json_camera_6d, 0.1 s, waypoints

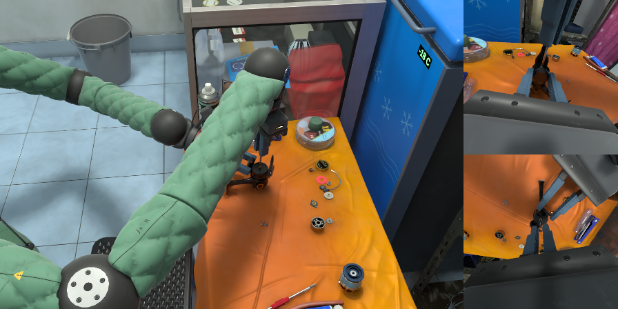R 66 -15 995, 0 70 72, -51 -62 60, 10. L 39 22 1048, 91 42 -6, -35 67 -65, 30. Camera 1336, 0 -70 -72
{"right": {"position": [0.066, -0.015, 0.995], "rotation": [-0.858, 0.366, -0.360, -0.513, -0.616, 0.597], "gripper": 0.010}, "left": {"position": [0.039, 0.022, 1.048], "rotation": [0.233, -0.611, -0.757, -0.353, 0.672, -0.651], "gripper": 0.030}}

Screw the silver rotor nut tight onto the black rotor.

{"right": {"position": [0.067, -0.013, 0.997], "rotation": [-0.860, 0.366, -0.356, -0.510, -0.619, 0.597], "gripper": 0.007}, "left": {"position": [0.038, 0.023, 1.049], "rotation": [0.235, -0.609, -0.758, -0.354, 0.673, -0.650], "gripper": 0.021}}
